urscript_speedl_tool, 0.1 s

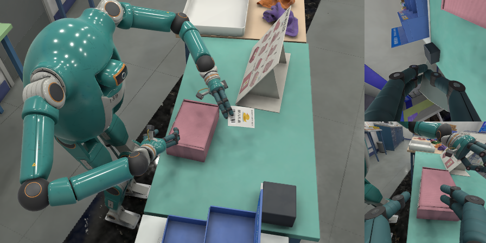R -124 992 830, 31 40 86, 95 -19 -26, 61, tips 0 -40 145, 12 38 147, -12 38 146. L 110 967 887, 32 27 -91, 22 91 35, 0, tips 0 7 145, 12 -3 146, -12 -4 145. Base. Camera 1139, -5 75 66, 100 6 0

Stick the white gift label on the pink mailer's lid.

speedl(in_tool([0.000, 0.000, 0.000, 0.00, 0.00, 0.00]), a=5) # right
rq_move(132) # right
set_thumb([0.000, 0.000, 0.000]) # right
set_index([0.000, 0.000, 0.000]) # right
set_middle([0.000, 0.000, 0.000]) # right
speedl(in_tool([0.196, -0.043, -0.122, 0.16, 0.17, 0.18]), a=5) # left
rq_move(255) # left
set_thumb([0.000, 0.000, 0.000]) # left
set_index([0.000, 0.000, 0.000]) # left
set_middle([0.000, 0.000, 0.000]) # left
set_base([0.000, 0.000, 0.00])
